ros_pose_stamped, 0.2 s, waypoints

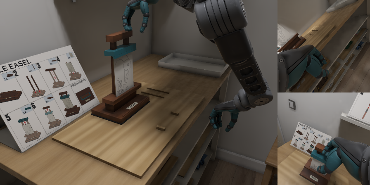R 234 110 374, 1 27 -96, 100 5 2, 46, tips 15 16 125, 21 77 125, 4 78 125, -13 78 122. L -125 31 15, 1 0 -100, -92 40 -1, 20, tips 15 -29 124, 21 -64 125, 4 -65 125, -13 -64 121. Base. Camera -228 899 531, 44 -79 -42, -87 -49 1
right_pose: {position: {x: 0.2336, y: 0.1097, z: 0.3739}, orientation: {x: -0.682, y: -0.718, z: -0.103, w: 0.093}}
right_gripper: {position: 0.0461}
right_thumb: {thumb_x: 0.0152, thumb_y: 0.0164, thumb_z: 0.1246}
right_index: {index_x: 0.0205, index_y: 0.0774, index_z: 0.1253}
right_middle: {middle_x: 0.0040, middle_y: 0.0775, middle_z: 0.1253}
right_ring: {ring_x: -0.0128, ring_y: 0.0775, ring_z: 0.1218}
left_pose: {position: {x: -0.1246, y: 0.0314, z: 0.0147}, orientation: {x: -0.548, y: 0.836, z: -0.002, w: 0.006}}
left_gripper: {position: 0.0202}
left_thumb: {thumb_x: 0.0150, thumb_y: -0.0291, thumb_z: 0.1243}
left_index: {index_x: 0.0210, index_y: -0.0641, index_z: 0.1250}
left_middle: {middle_x: 0.0040, middle_y: -0.0646, middle_z: 0.1255}
left_ring: {ring_x: -0.0129, ring_y: -0.0645, ring_z: 0.1214}
base: {forward: 0.0000, left: 0.0000, turn_left: 0.000}

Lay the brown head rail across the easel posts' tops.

right_pose: {position: {x: 0.1869, y: 0.1108, z: 0.3411}, orientation: {x: -0.681, y: -0.719, z: -0.102, w: 0.093}}
right_gripper: {position: 0.0457}
right_thumb: {thumb_x: 0.0152, thumb_y: 0.0162, thumb_z: 0.1243}
right_index: {index_x: 0.0206, index_y: 0.0772, index_z: 0.1252}
right_middle: {middle_x: 0.0040, middle_y: 0.0778, middle_z: 0.1253}
right_ring: {ring_x: -0.0128, ring_y: 0.0782, ring_z: 0.1217}
left_pose: {position: {x: -0.1246, y: 0.0313, z: 0.0148}, orientation: {x: -0.549, y: 0.836, z: -0.002, w: 0.007}}
left_gripper: {position: 0.0208}
left_thumb: {thumb_x: 0.0151, thumb_y: -0.0291, thumb_z: 0.1243}
left_index: {index_x: 0.0210, index_y: -0.0642, index_z: 0.1250}
left_middle: {middle_x: 0.0039, middle_y: -0.0649, middle_z: 0.1253}
left_ring: {ring_x: -0.0131, ring_y: -0.0651, ring_z: 0.1215}
base: {forward: 0.0000, left: 0.0001, turn_left: 0.000}
